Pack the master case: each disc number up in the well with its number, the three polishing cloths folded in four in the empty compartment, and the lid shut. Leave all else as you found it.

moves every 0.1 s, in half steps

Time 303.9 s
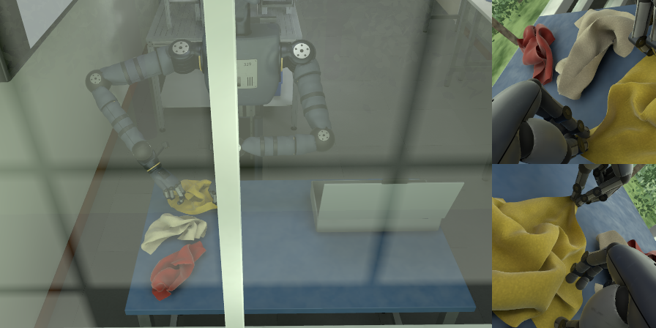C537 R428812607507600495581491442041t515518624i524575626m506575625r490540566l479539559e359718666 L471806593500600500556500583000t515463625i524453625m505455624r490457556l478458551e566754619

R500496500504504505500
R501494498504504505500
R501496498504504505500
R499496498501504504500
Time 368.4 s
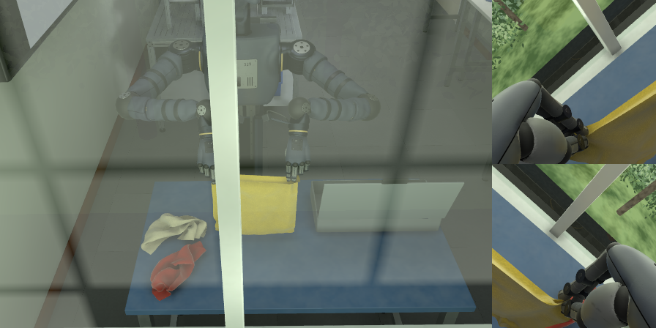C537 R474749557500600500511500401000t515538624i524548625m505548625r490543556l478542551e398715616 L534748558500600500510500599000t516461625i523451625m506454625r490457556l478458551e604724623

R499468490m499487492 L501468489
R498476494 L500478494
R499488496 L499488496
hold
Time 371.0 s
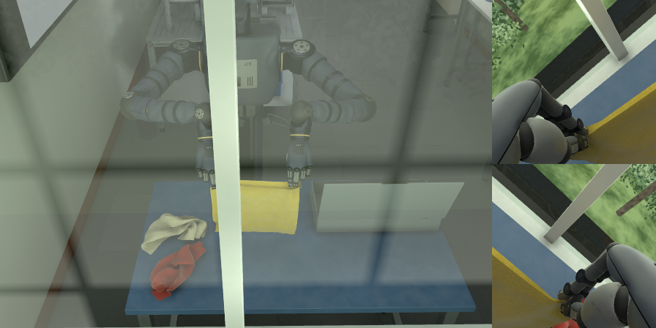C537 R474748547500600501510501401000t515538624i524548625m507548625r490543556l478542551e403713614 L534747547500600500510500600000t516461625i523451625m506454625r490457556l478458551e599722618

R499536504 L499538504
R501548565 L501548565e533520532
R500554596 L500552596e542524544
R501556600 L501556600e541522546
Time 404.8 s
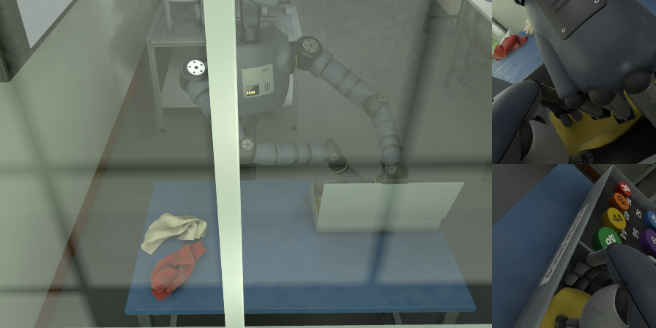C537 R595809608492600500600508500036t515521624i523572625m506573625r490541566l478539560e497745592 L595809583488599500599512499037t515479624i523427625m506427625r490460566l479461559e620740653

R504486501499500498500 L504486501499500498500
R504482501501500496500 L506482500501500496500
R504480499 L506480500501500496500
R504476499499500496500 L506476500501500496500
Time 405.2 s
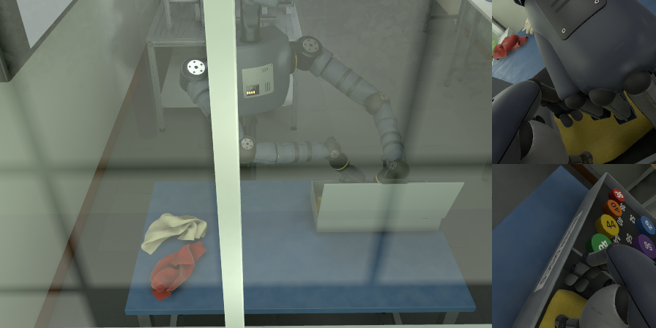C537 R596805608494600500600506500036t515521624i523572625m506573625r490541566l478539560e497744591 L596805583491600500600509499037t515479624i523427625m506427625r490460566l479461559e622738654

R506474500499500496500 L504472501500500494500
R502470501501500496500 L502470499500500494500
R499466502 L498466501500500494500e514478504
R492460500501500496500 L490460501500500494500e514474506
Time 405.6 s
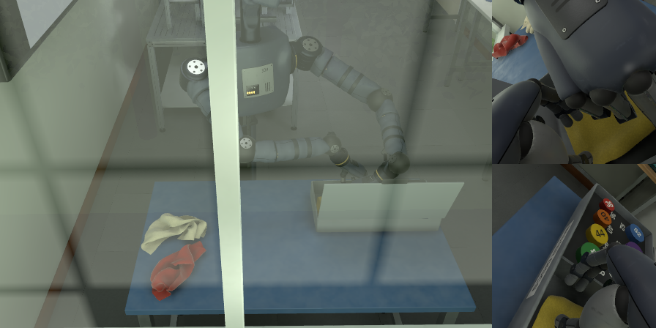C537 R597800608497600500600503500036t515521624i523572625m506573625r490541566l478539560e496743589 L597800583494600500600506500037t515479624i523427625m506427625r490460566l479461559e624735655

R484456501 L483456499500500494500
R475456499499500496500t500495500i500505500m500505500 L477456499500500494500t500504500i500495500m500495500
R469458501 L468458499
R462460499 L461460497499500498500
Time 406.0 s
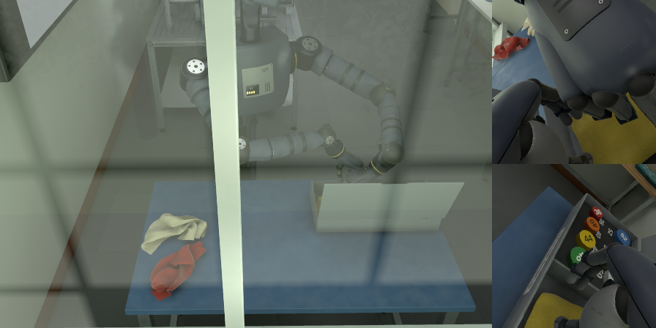C537 R592789608500600500600500500043t515518624i524576625m506576625r490541566l478539560e490740584 L592789583499600500600501499043t514482624i523424625m506424625r490460566l479461559e626731656

R456464499e464484471 L455462495
R452466500e460484472 L450464494
R450466500e459486475 L448466495
R454468501 L455470497
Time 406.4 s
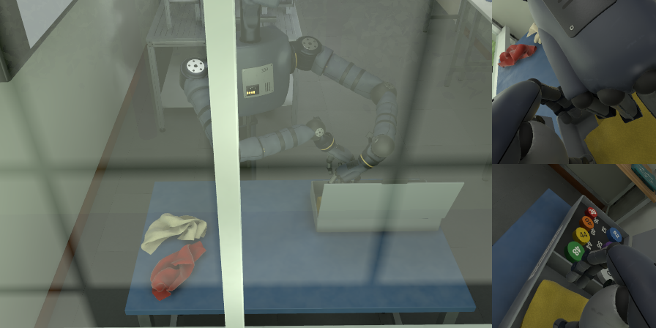C537 R582782607500600499600500500046t515516624i524577625m506578625r490541566l478539560e482737579 L582782582500600500600500499046t514483624i523422625m506422625r490460566l479461559e626729654

R465476500 L466476498
R479484500 L479484498
L491494498
hold
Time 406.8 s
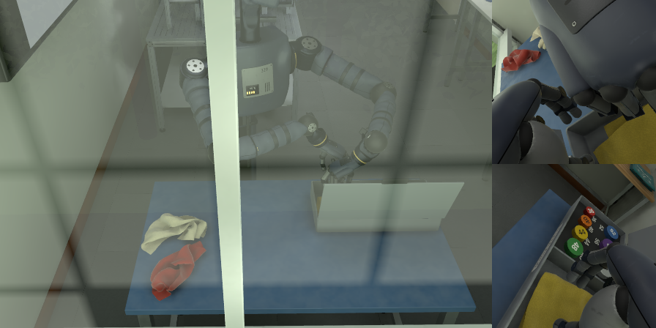C537 R577778607500600500600500500046t515516624i524577625m506578625r490541566l478539560e478736576 L577778581500600500600500499046t514483624i523422625m506422625r490460566l479461559e625728652

hold
hold
R491500498t500501500i500499500m500499500 L498500501500498500500t501500500i500501500m500501500
R482500497 L496500501
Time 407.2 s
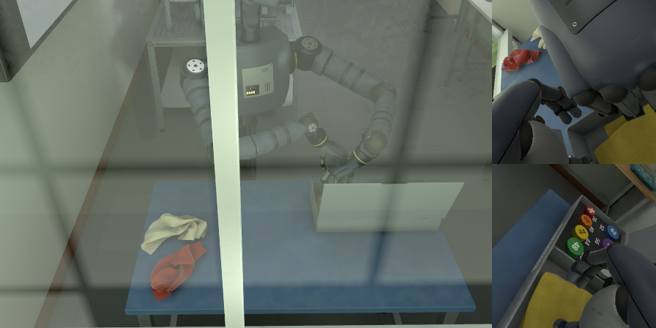C537 R576778607500600500600500500046t515516624i524577625m506578625r490541566l478539560e478736576 L577778581500600500600500500046t515483624i523423625m506422625r490460566l479461559e625728652

R474500495 L494498500500496500500
R465500496 L492498500500494500500
R456500492 L490498501500492500500
R450500492 L490498501500492500500
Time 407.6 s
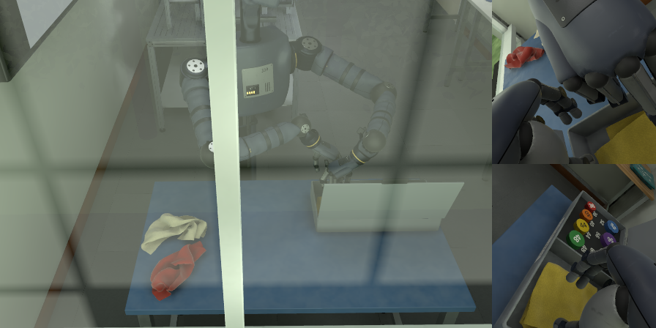C537 R569778606500600500600500500044t515517624i524576625m506577625r490541566l478539560e471737574 L575778582500600500600500504045t515483624i523423625m506423625r490460566l479461559e626728653

R447500491 L487498500500490500500
R445500491 L487500500500486500500t500496500i500504500m500503500
R445500491 L486500502500480500500i500502500m500501500e507496510
R447500491 L486500502500476500500t501487498i500506499m500506499r500499498l500500498e510492514
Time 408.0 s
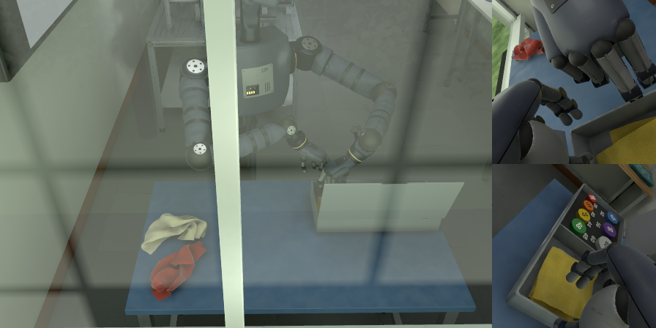C537 R557778604500600500600500500044t515517624i524576625m506577625r490541566l478539560e459737573 L572778582500600500599500515040t515481624i523426625m506425625r490460566l479461559e627728654

R448500488502498499500 L484500501500472500500t500498500i500502500m500501500r500500501l500500501
R449502484500494500500 L482502501500468500500t500490498i500507499m500506499r500500499l500500499
R452504479500490500500e444482496 L482504501500466500500t499504501i500499500m500500501r500500501l500500501
R453506476500488500500 L482504501500464500500
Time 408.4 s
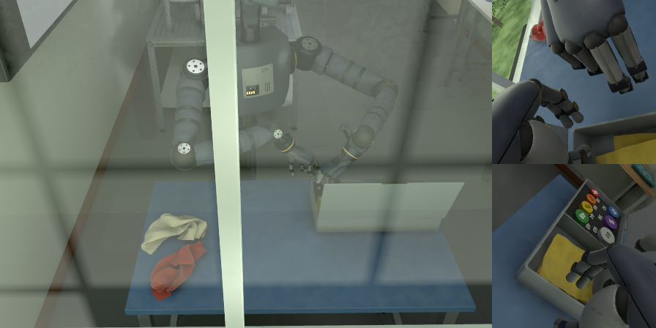C537 R547779600501600500600499504044t515517624i524576625m506577625r490541566l478539560e447735572 L569778582500600500593500537028t515473623i523431625m506429624r490460565l479461559e628727657

R455506470500486500500 L482502503500464500500
R459508467501482502500 L484502503498464501500
R460510464501480502500 L482502501498464501500
R460510464500480500500 L482502501500464500500t500501500
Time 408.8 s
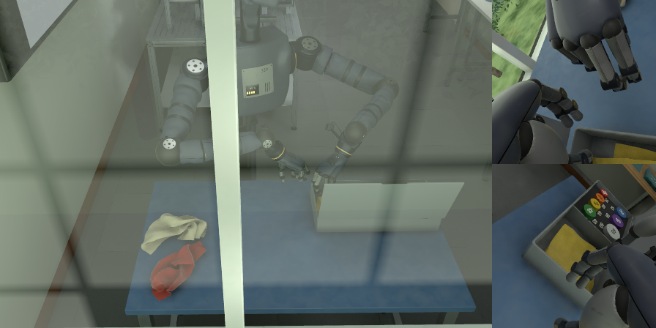C537 R537780594500600500599500516044t515517624i524576625m506577625r490541566l478539560e436731572 L565779582500600500580500561035t515478624i523428625m506428625r490460566l478461559e630727660

R460508464500480500500 L482502501500464500500
R460508464500480500500 L482502501500464500500
R460510464500480500500 L482502501500464500500
R460510464500480500500 L482502501500464500500
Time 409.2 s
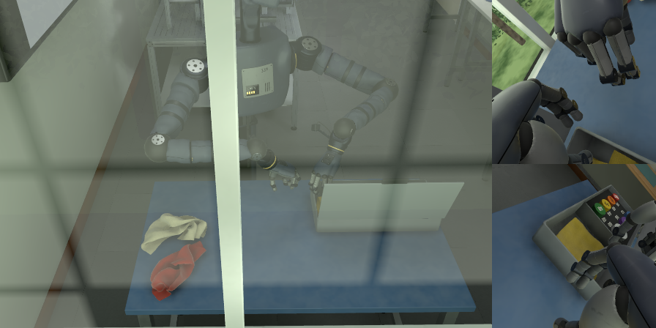C537 R529782586501600500595499531044t515517624i524576625m506577625r490541566l478539560e427728573 L561779582500600500561500580036t515479624i523428625m506428625r490460566l478461559e629729661

R460510464501480502500 L482502501500464500500
R460510464501480502500 L480502502500464500500e488516487
R460510464500480500500 L480502502500464500500e487514483
R460508464500480500500 L482502501500464500500
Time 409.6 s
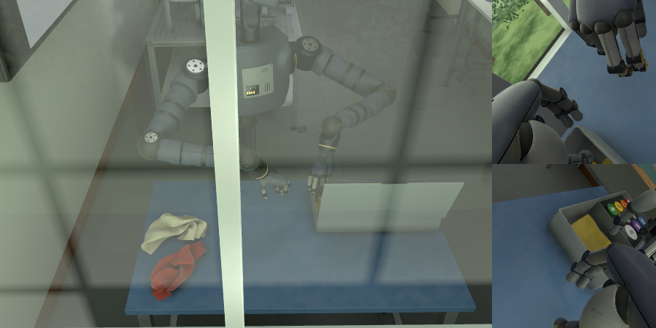C537 R521784579500600500590500543044t515517624i524576625m506577625r490541566l478539560e422727575 L557780582500600500540500591036t515479624i523428625m506428625r490460566l478461559e627732658

R460508464500480500500 L482502501500464500500
R461510466500480500500e489494503 L482502501500464500500
R465508469500482500500 L484502501500468500500
R471506473500486500500 L488502502500474500500
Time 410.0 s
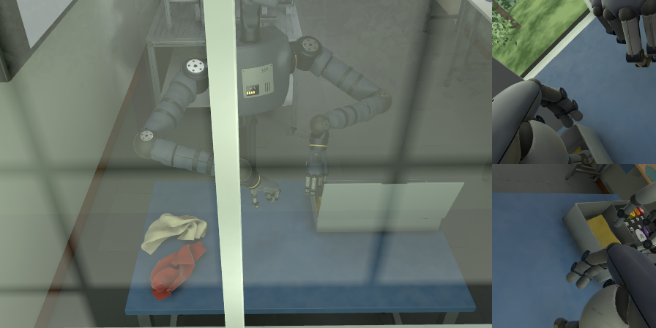C537 R512786570501600500582499557044t515517624i524576625m506577625r490541566l478539560e419727576 L553780583499600500512500599036t515479624i523428625m506428625r490460566l478461559e623737654

R480506481500490500500 L490502503499480498500
R486504488499492502500 L492500502499486498500
R492502494
R498500499500498500500
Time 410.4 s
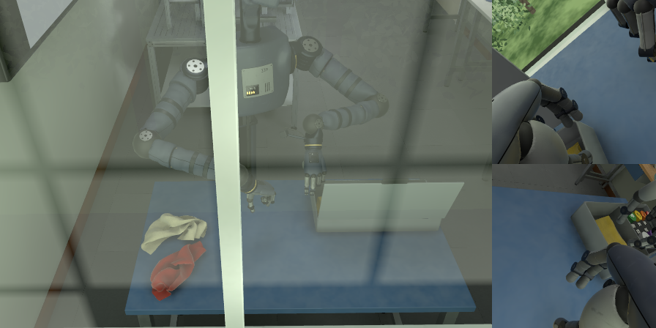C537 R509787567500600500579500562044t515517624i524576625m506577625r490541566l478539560e419727576 L552780583500600500501500600036t515479624i523428625m506428625r490460566l478461559e620739652

hold
hold
hold
B500500494
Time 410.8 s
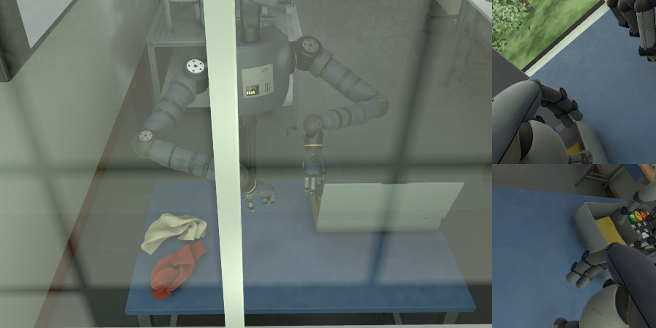C537 R508787567500600500578500562044t515517624i524576625m506577625r490541566l478539560e419727576 L552780583500600500502500600036t515479624i523428625m506428625r490460566l478461559e620739652

B500500483
B500500469
R496500499 L496500499 B500500458
R496500499500502500500 L495500497 B500500448
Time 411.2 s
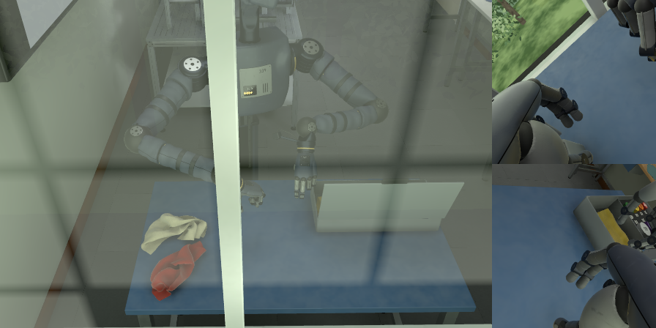C537 R497787567500600500584500554044t515517624i524576625m506577625r490541566l478539560e410727583 L541781578500600500511500599036t515479624i523428625m506428625r490460566l478461559e617739642

B500500439
R498500501 B500500432
B500500426
L498500501 B500500423
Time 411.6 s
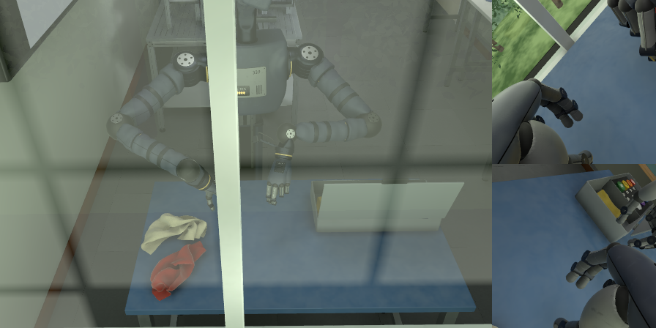C537 R472787570500600500594500535044t515517624i524576625m506577625r490541566l478539560e391727602 L518781571500600500532500595036t515479624i523428625m506428625r490460566l478461559e606739619

B500500422
B500500423
B499500425
B499500430
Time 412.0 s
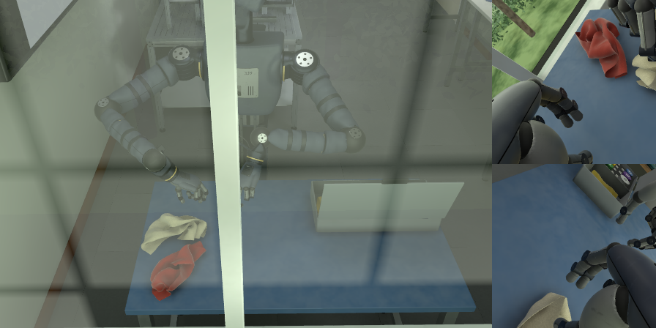C537 R446787579500600500599500512044t515517624i524576625m506577625r490541566l478539560e375727629 L491781570500600500553500585036t515479624i523428625m506428625r490460566l478461559e588739596

B500500437
B500500445
L502500499 B500500455
B500500466
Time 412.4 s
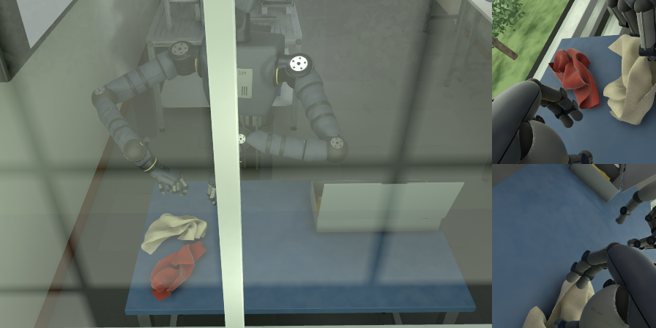C537 R431787587500600500600500498044t515517624i524576625m506577625r490541566l478539560e367727651 L474781572500600500564500577036t515479624i523428625m506428625r490460566l478461559e571739582

R502498499 B500500479
R504498499 L504500499 B500500491
hold
R503500497 L504500499
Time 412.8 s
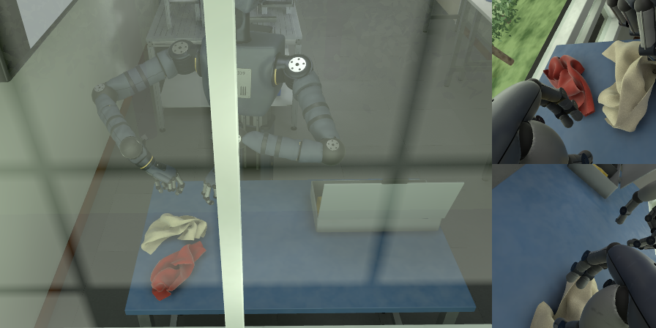C537 R428787590500600500600500494044t515517624i524576625m506577625r490541566l478539560e366727656 L471781573500600500567500574036t515479624i523428625m506428625r490460566l478461559e567739579

hold
hold
hold
R502506499500494500500
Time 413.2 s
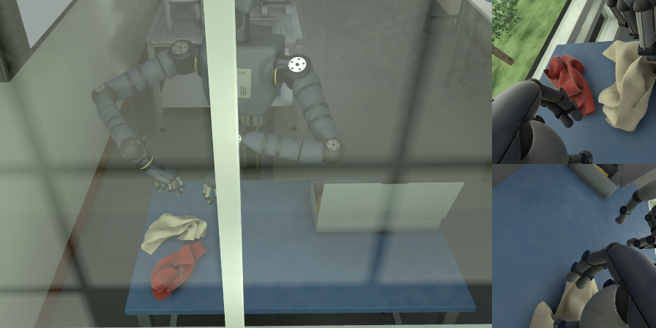C537 R428787589500600500600500494044t515517624i524576625m506577625r490541566l478539560e366727655 L471781573500600500567500574036t515479624i523428625m506428625r490460566l478461559e568739580

R503514497500486500500
R502524493501476502500
R502532491499470502500
R502534493499468502500
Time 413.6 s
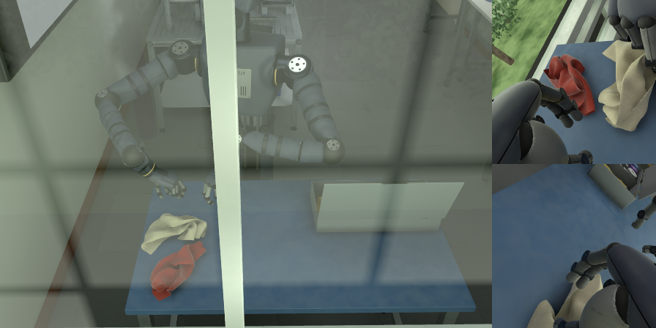C537 R428793588499600499599501513044t515517624i524576625m506577625r490541566l478539560e369729651 L471781573500600500567500574036t515479624i523428625m506428625r490460566l478461559e568739580

R502534493501468502500
R503534491501468502500
R503534491499468502500
R502532493499468502500
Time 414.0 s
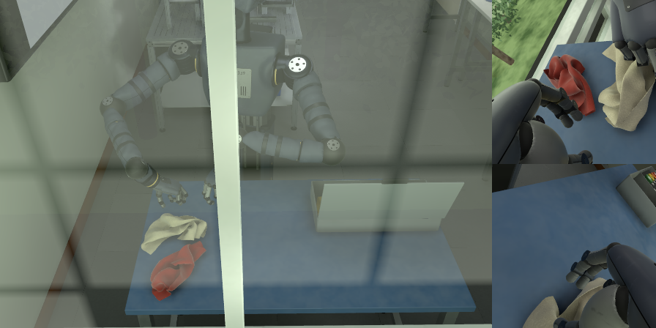C537 R429800586498600499593502537044t515517624i524576625m506577625r490541566l478539560e375733644 L471781573500600500567500574036t515479624i523428625m506428625r490460566l478461559e568739580

R502532493499472502500
R503532495500478500500
R501530498500486500500
R499526498500492500500e511504488
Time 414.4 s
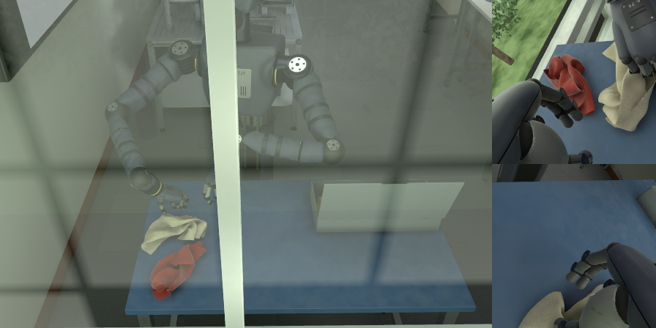C537 R429807585498600499587502550044t515517624i524576625m506577625r490541566l478539560e380736639 L471781573500600500567500574036t515479624i523428625m506428625r490460566l478461559e568739580

R500526500
R500524500
R500526500
R500522500
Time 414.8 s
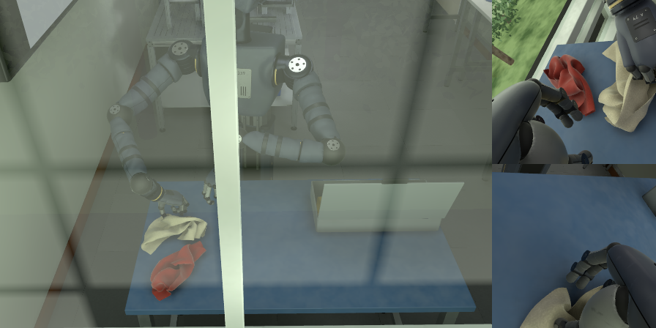C537 R429812585498600499586502550044t515517624i524576625m506577625r490541566l478539560e382738638 L471781573500600500567500574036t515479624i523428625m506428625r490460566l478461559e568739579

R500520500
R500514500
R500510500
R500508500
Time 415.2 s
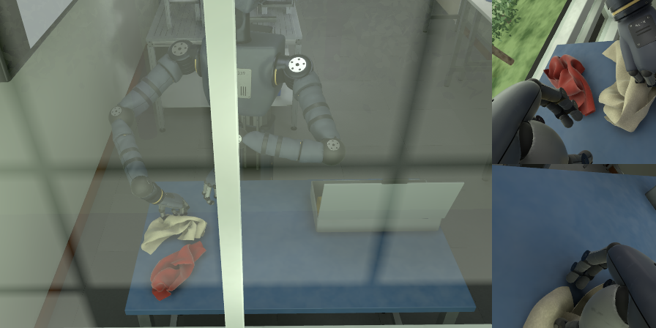C537 R429815585498600499586502550044t515517624i524576625m506577625r490541566l478539560e383739638 L471781573500600500567500574036t515479624i523428625m506428625r490460566l478461559e568739579

hold
R500506500
hold
R498506501499500502500
Ri500501501m501500501
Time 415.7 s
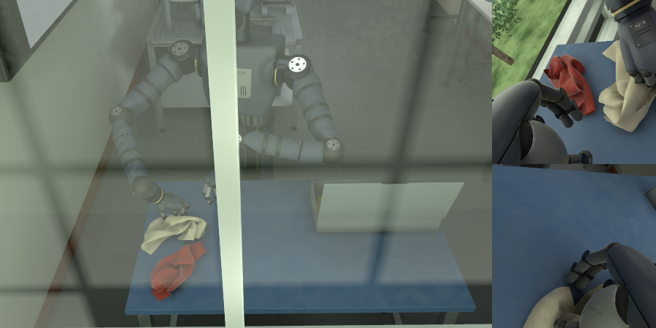C537 R429815585498600499586502550043t515517624i524576625m506576625r490541566l478539560e383740637 L471781573500600500567500574036t515479624i523428625m506428625r490460566l478461559e568739580

hold
R498506501t500504500i500497501m500497501
Rt500505500i500495500m500495500
Rt500505500i500494500m500495500
Rt500505500i500493500m500494500
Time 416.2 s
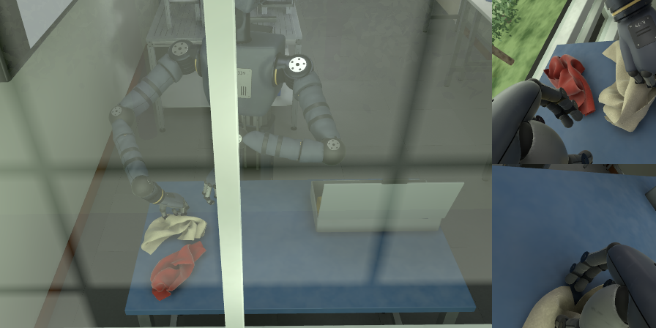C537 R430815585498600499586502550036t515521625i524574626m506572625r490541566l478539560e383740637 L471781573500600500567500574036t515479624i523428625m506428625r490460566l478461559e568739580

Rt500504500m500495500
Rt500504500i500493500m500495500
Rt500505500i500492499m500494500
Rt500505500i500491499m500495500
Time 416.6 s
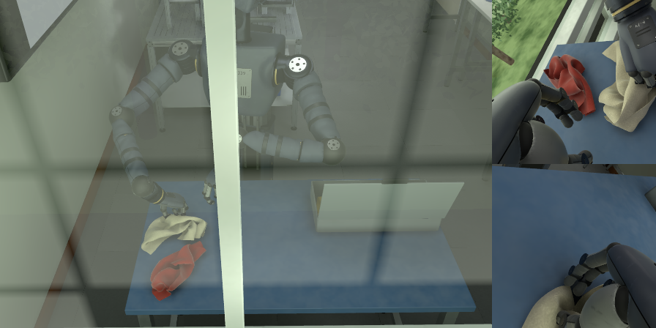C537 R430815585498600499586502550026t515526625i524569626m506565626r490541566l478539560e383740637 L471781573500600500567500574036t515479624i523428625m506428625r490460566l478461559e568739580

Rt500505500i499492499m500494500
Rt500505500i499494500m500494500
Rt500505500i499495500m500495500
Rt500505500i500495500m500494500
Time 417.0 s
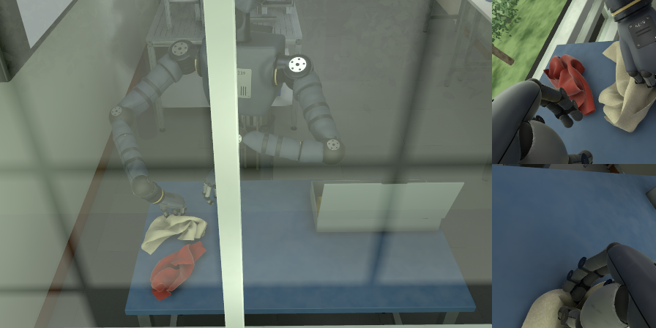C537 R430815585498600498586503550013t515532625i524562626m506558626r490541566l478539560e383739638 L471781573500600500567500574036t515479624i523428625m506428625r490460566l478461559e568739579

Rt500505500i500494500m500494500
Rt500506500i500494500m500494500
Rt500506500i500494500m500494500
Rt500506499i500493499m500494499
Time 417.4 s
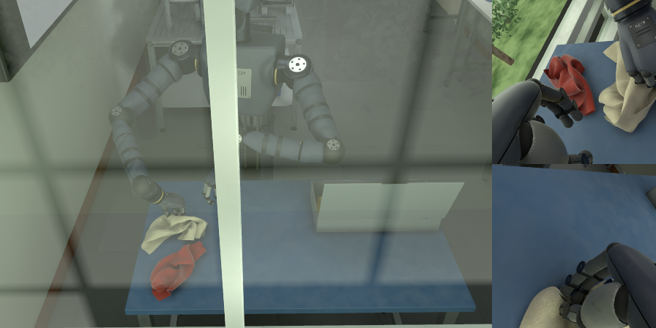C537 R430815585497600498586503550002t515536625i524555626m507552626r490541566l478539560e383739638 L471781573500600500567500574036t515479624i523428625m506428625r490460566l478461559e568739579

Rt500508499i500493499
Rt500504499i500493499
Rt500510497i498495498m499495497
Rt501522492i496490496m498489494r500500498l501500498
